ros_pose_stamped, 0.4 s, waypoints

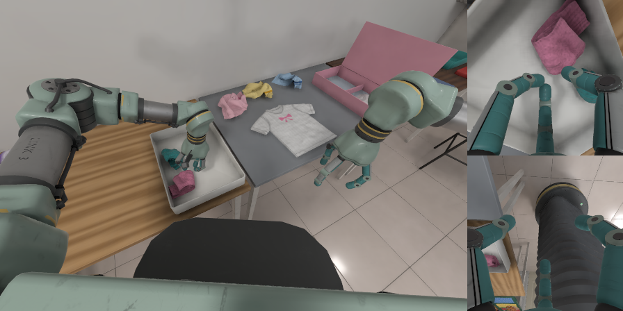R 377 -259 1000, -10 14 -98, -99 -6 10, 89, tips 0 -53 147, 46 26 146, -46 26 147. L 479 174 865, -7 21 -98, -33 92 22, 19, tips 0 34 147, 8 -5 146, -8 -5 147. Base. Head 3 52. Camera 102 3 1424, 62 3 -79, 5 -100 0
right_pose: {position: {x: 0.3768, y: -0.2592, z: 0.9998}, orientation: {x: -0.721, y: 0.687, z: 0.087, w: 0.016}}
right_gripper: {position: 0.0895}
right_thumb: {thumb_x: 0.0000, thumb_y: -0.0528, thumb_z: 0.1468}
right_index: {index_x: 0.0456, index_y: 0.0264, index_z: 0.1464}
right_middle: {middle_x: -0.0457, middle_y: 0.0263, middle_z: 0.1468}
left_pose: {position: {x: 0.4794, y: 0.1739, z: 0.8647}, orientation: {x: 0.170, y: -0.979, z: -0.108, w: 0.017}}
left_gripper: {position: 0.0192}
left_thumb: {thumb_x: 0.0000, thumb_y: 0.0338, thumb_z: 0.1467}
left_index: {index_x: 0.0082, index_y: -0.0049, index_z: 0.1464}
left_middle: {middle_x: -0.0083, middle_y: -0.0046, middle_z: 0.1467}
base: {forward: 0.0000, left: 0.0000, turn_left: 0.000}
head: {pan: 0.049, tilt: 0.900}

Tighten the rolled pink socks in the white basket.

right_pose: {position: {x: 0.3769, y: -0.2591, z: 0.9996}, orientation: {x: -0.721, y: 0.687, z: 0.087, w: 0.016}}
right_gripper: {position: 0.0900}
right_thumb: {thumb_x: 0.0000, thumb_y: -0.0531, thumb_z: 0.1468}
right_index: {index_x: 0.0456, index_y: 0.0269, index_z: 0.1462}
right_middle: {middle_x: -0.0458, middle_y: 0.0269, middle_z: 0.1467}
left_pose: {position: {x: 0.4680, y: 0.1611, z: 0.8568}, orientation: {x: 0.159, y: -0.982, z: -0.104, w: 0.017}}
left_gripper: {position: 0.0195}
left_thumb: {thumb_x: 0.0000, thumb_y: 0.0332, thumb_z: 0.1465}
left_index: {index_x: 0.0083, index_y: -0.0054, index_z: 0.1464}
left_middle: {middle_x: -0.0090, middle_y: -0.0049, middle_z: 0.1467}
base: {forward: 0.0001, left: 0.0000, turn_left: 0.000}
